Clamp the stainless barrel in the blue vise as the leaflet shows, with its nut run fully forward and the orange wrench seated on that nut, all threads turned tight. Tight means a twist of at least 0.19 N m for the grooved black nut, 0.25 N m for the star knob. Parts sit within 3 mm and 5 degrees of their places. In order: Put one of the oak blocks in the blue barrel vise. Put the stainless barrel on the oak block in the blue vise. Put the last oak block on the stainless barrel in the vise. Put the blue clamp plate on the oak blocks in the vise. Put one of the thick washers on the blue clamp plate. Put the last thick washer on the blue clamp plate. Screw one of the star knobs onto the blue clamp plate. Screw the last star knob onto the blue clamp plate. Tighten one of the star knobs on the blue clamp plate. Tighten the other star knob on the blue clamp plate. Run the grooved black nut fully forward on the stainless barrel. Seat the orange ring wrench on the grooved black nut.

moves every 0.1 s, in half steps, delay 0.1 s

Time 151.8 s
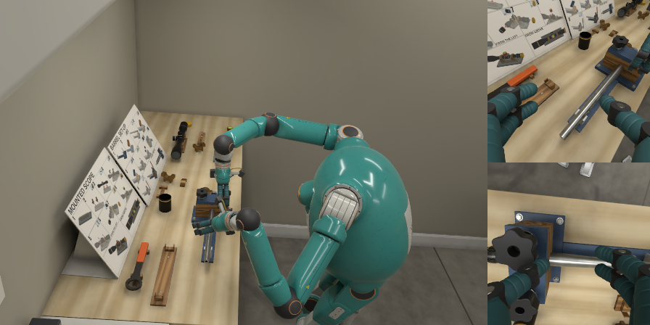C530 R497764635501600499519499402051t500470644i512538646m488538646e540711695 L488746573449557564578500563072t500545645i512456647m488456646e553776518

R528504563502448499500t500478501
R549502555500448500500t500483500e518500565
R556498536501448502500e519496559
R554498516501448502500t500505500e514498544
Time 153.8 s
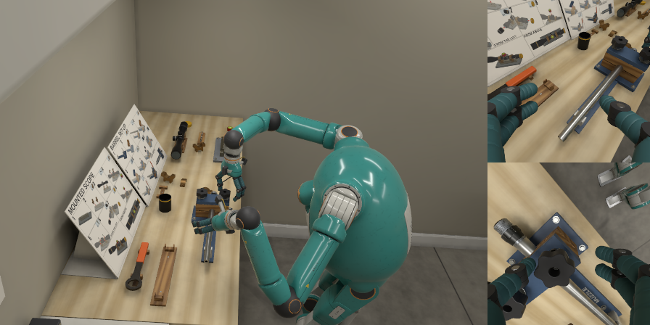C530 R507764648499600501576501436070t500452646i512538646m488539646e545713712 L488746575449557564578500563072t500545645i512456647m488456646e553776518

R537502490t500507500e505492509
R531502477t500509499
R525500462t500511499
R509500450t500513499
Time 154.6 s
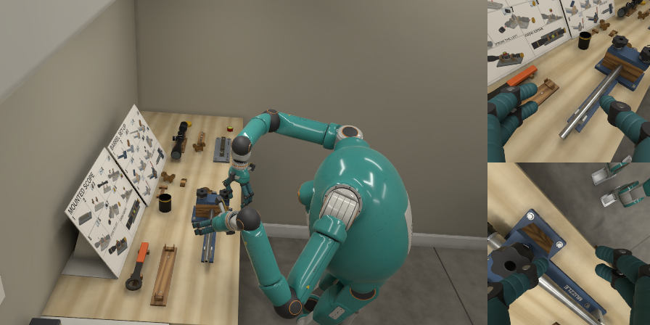C530 R510765636499600501576501435052t500469644i512538646m488539646e542712703 L488746574449557564578500563072t500545645i512456647m488456646e553776518

R455502511t500492501
R460502528500500500500t500489502
R469502544t500485502
R485502556t500482502
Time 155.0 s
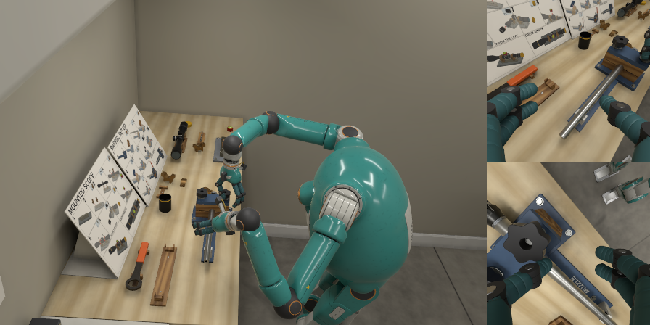C530 R502765638499600500577501437050t500471644i512538646m488539646e542712702 L488746573449557564578500563072t500545645i512456647m488456646e553776518

R506502565t500481502
R532504555t500490500
R539500528
R538500504t500504500e508494523
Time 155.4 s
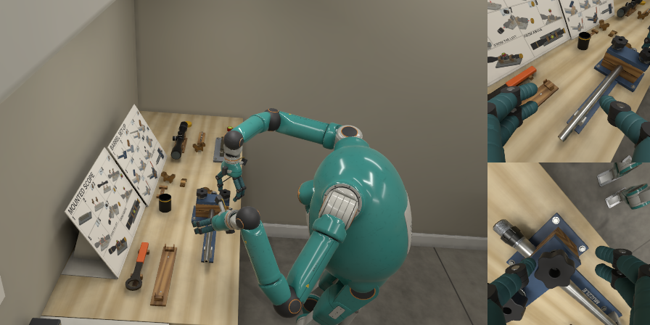C530 R507765649499600501576501435070t500452646i512538646m488539646e545713712 L488746575449557564578500563072t500545645i512456647m488456646e553776518

R537502490t500507500
R533502476t500509500
R525500462t500511499
R508500448t500512499
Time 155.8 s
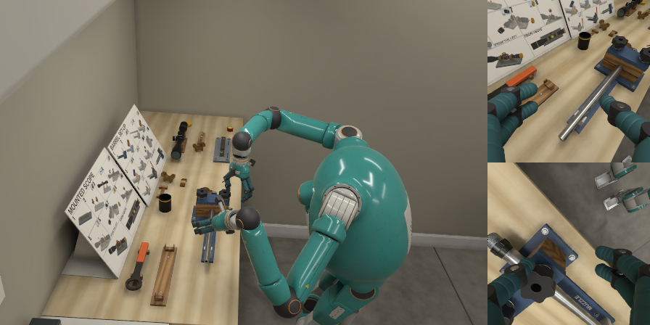C530 R513765647499600502575502434069t500452646i512538646m488539646e546712713 L488746575449557564578500563072t500545645i512456647m488456646e553776518

R488500443t500511499
R464500452t500505500
R455500473t500499501
R455500494t500495501
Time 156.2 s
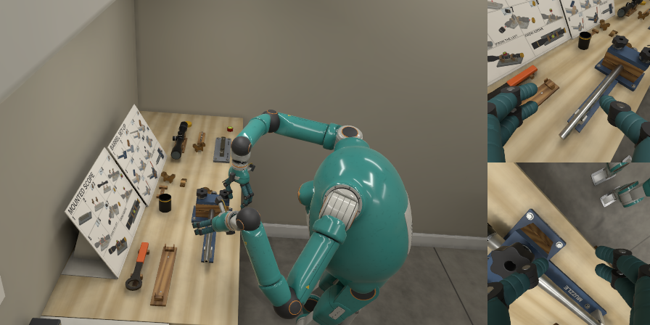C530 R510765636500600501576501435051t500470644i512538646m488539646e542712703 L488746574449557564578500563072t500545645i512456647m488456646e553776518

R455502511t500492501
R460502528t500488501
R469502544t500485502
R487502558t500482502
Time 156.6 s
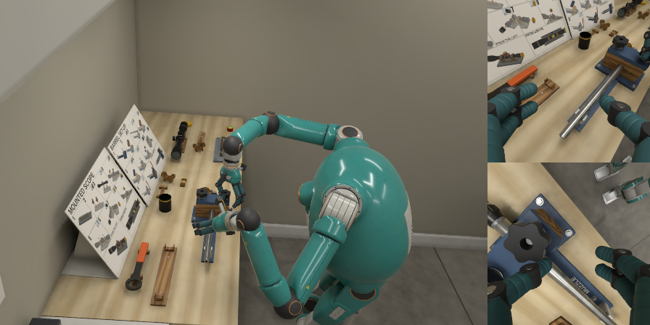C530 R502765638499600500577501437050t500471644i512538646m488539646e542713702 L488746573449557564578500563072t500545645i512456647m488456646e553776517

R503502563t500481502
R514504544t500491500
R508500512t500498500
Rt500505500
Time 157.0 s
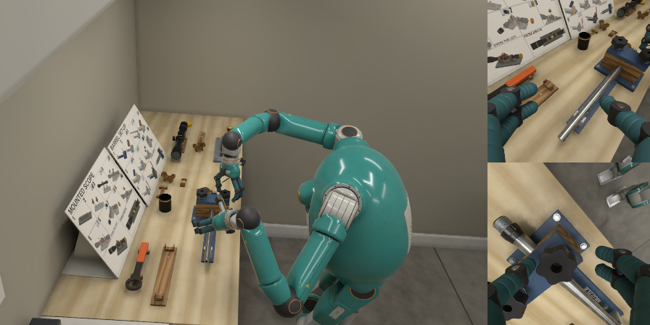C530 R503765647499600501576501435069t500452646i512538646m488539646e544713709 L489746575449557564578500563072t500545645i512456647m488456646e553776518

Rt500507500
Rt500507500
Rt500506499
R498500501t500499499i500495500m500495500
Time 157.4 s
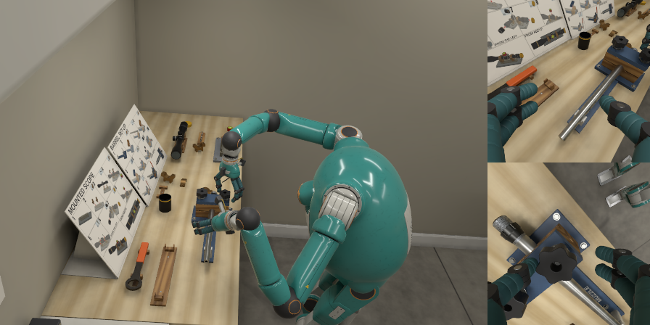C530 R503765647499600501576501435065t500456646i512538646m488539646e544713709 L488746574449557564578500563072t500545645i512456647m488456646e553776518

R496500501t500498500
R495500504
R491500507i500496500m500495500e500492500
R491502507i500496500m500495500
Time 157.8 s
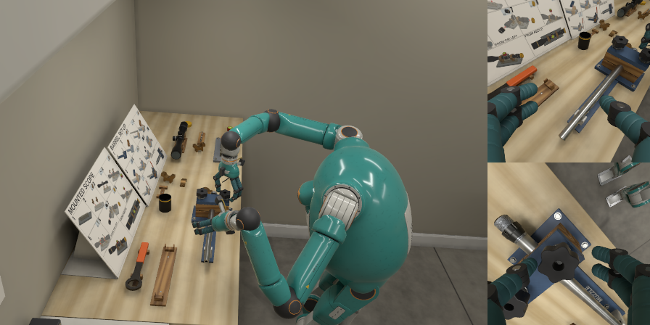C530 R502766647500600501576501435062t500454646i512534646m488534646e544713709 L488746574449557564578500563072t500545645i512456647m488456646e553776518

R491502507i500495501
R493502504i500496500m500495500
R495500504i500495500m500495500
Ri500495500
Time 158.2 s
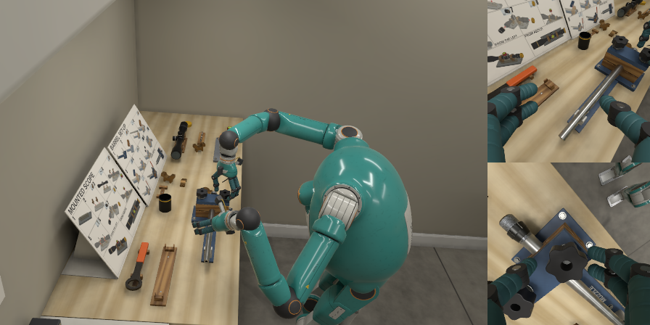C530 R500766648499600501576501435057t500454646i512529646m488528646e544712709 L488746574449557564578500563072t500545645i512456647m488456646e553776518

Ri500495500m500496500
R500500500500522500500i500495500m500496500
R501502502500564500500i500501500m500495500
R501502502500594500500t500504500i500498500m500498500
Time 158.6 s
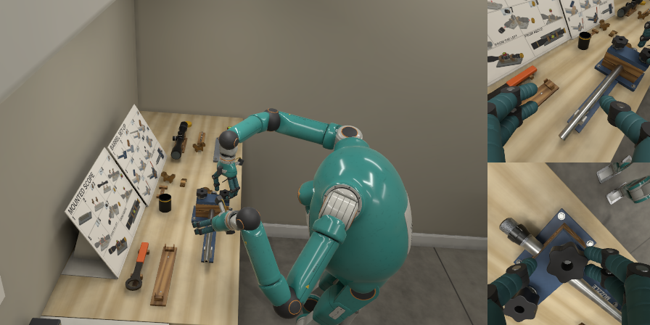C530 R500766648500600501561501421054t500454646i512525647m488525647e544712709 L488746574449557564578500563072t500545645i512456647m488456646e553776518

R498500501500604500500t500512499i500492498m500493498
R498500501501604502500t500520497i500485495m500486495e502492499
R501500502501604502500t500523496i500483494m500482494
R499500504500606500500
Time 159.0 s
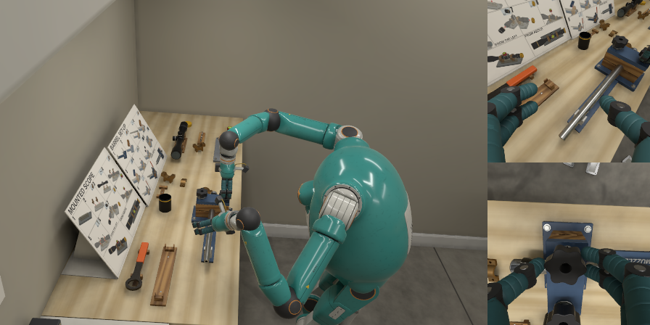C530 R501766648499600501498501400039t500466645i512521646m488523646e544712709 L488746574449557564578500563072t500545645i512456647m488456646e553776518

R499500504500606500500t500520495i500479494m500477494
R502500506500580500500t500519495m500477493e501492502
R504500505500540500500
R504500505i500479493
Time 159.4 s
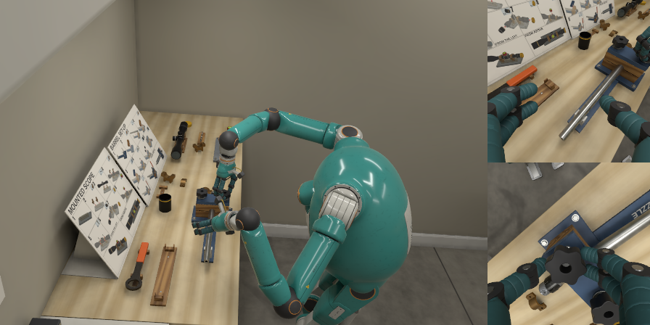C530 R500766648499600501437500422037t500468645i512521647m488523647e544711709 L488746574449557564578500563072t500545645i512456647m488456646e553776518

hold
hold
R502500501502542499500
R500500500502586499500
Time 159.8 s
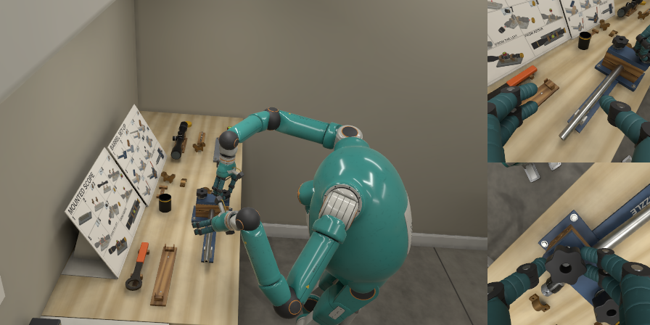C530 R500766648499600500434500425037t500467645i512521647m488523647e544711709 L488746574449557564578500563072t500545645i512456647m488456646e553776518

R502500499499602498500
R504500499499602498500
R505500496500604500500e499490498
R507500496500596500500
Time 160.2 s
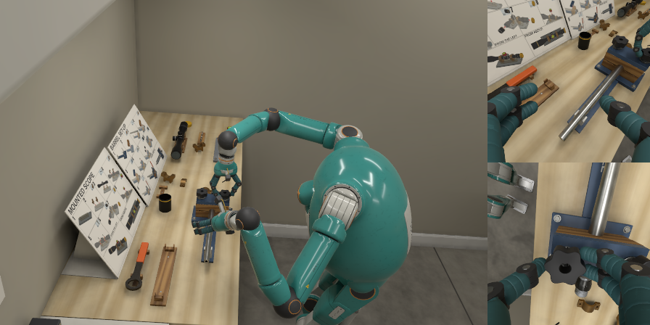C530 R499766648499600501400499500037t500467645i512520647m488523647e544710708 L488746574449557564578500563072t500545645i512456647m488456646e553776518

R507500494499560498500
R509500493499522498500
hold
hold
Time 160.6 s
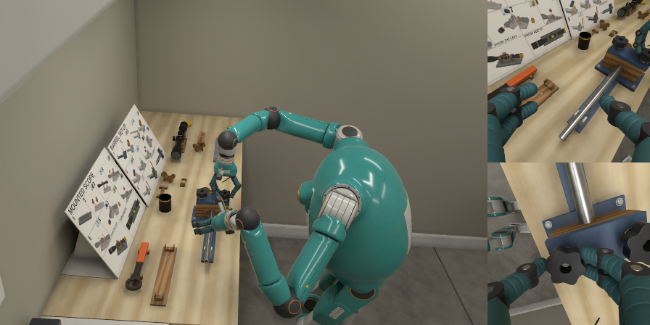C530 R499766648499600502404499526037t500467645i512520647m488523647e544710708 L488746574449557564578500563072t500545645i512456647m488456646e553776518

R505498495499534498500
R499498498498570499500
R499498498498584501500
R501498496500580500500e499492498
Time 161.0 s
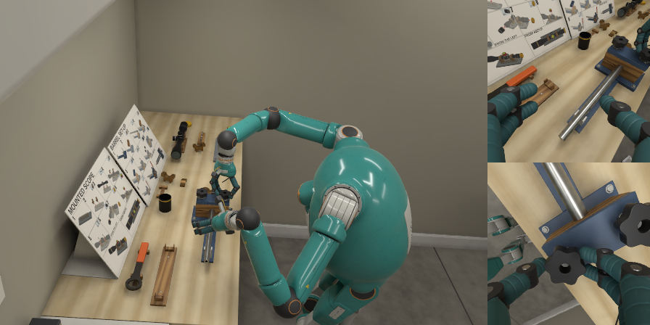C530 R499766649499600501422499562037t500467645i512520647m488522647e544710708 L488746574449557564578500563072t500545645i512456647m488456646e553776518

R502498493500550500500
hold
R502498491498504501500
hold
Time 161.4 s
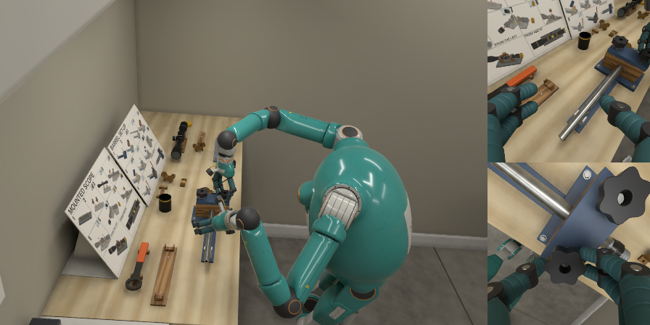C530 R499766649499600502437498578037t500467645i512520647m488522647e544709708 L488746574449557564578500563072t500545645i512456647m488456646e553776518

hold
R501498496500534500500
R499498498500562500500
R499498498498548501500
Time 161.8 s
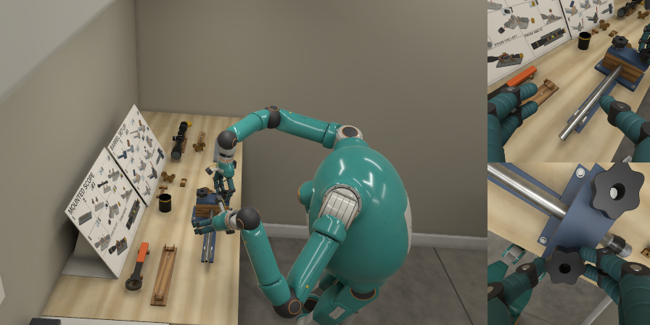C530 R499766649499600502456498590037t500467645i512520647m488522647e544709708 L488746574449557564578500563072t500545645i512456647m488456646e553776518

hold
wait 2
Rt500511498i500490497m500489497
R499496496t500501500i500500501m500500501
Rt500499500i500501500m500501500
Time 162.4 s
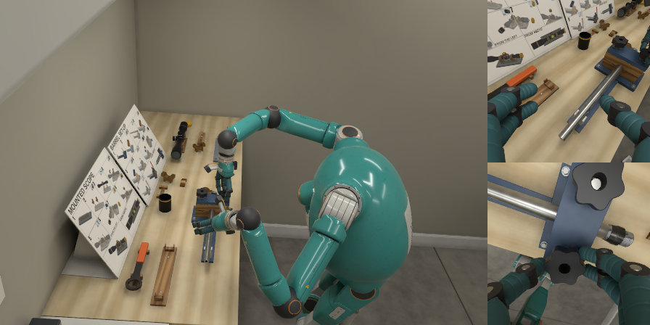C530 R499766650499600501463499593039t500466645i512520647m488523647e544709709 L488746574449557564578500563072t500545645i512456647m488456646e553776518

R497492497500498500500t500497500i500503500m500502500
R491472496500486500500t500497500i500503499m500503499
R481456497499468498500t500492500i500512499m500511499
R462468498499440498500i500515500m500514499
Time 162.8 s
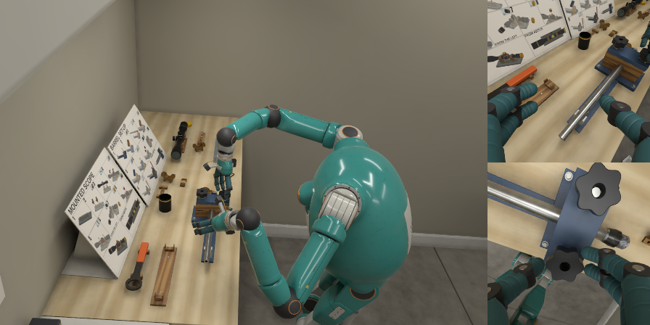C530 R497760649500600501453499588047t500461645i512525647m488528647e544707707 L488746574449557564578500563072t500545645i512456647m488456646e553776518

R448490498501416498500t500497500m500510499e490496457
R439500498500404500500t500502500e488500451
R439502498500402500500t500504500e490504449
R446508499500408500500t500504500e490510451
